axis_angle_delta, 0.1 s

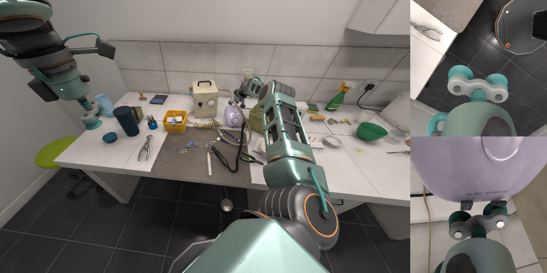R 660 -731 97, 56 -14 -82, 32 95 5, 40. L 460 -11 417, -1 -7 -100, -92 38 -2, 40. Camera 114 -51 606, 56 -44 -71, -62 -79 0

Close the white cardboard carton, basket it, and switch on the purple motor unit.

right position: 0.1 -0.2 1.1
left position: 0.0 0.0 0.0
